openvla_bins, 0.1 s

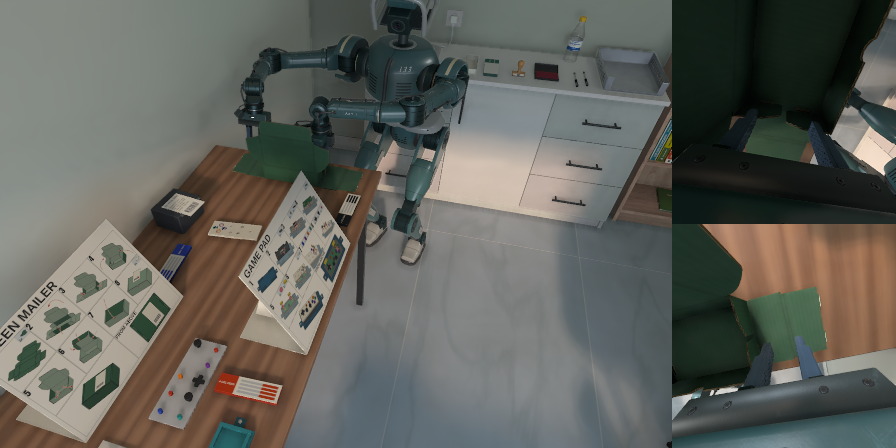R -300 -301 1738, -5 86 51, -96 -19 22, 31. L -50 -229 1680, 2 74 67, 30 -65 70, 72. Base. Camera 1048, -1 -73 -68

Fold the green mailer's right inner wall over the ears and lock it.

113 134 134 126 128 128 0 128 129 129 128 128 128 167 128 128 128
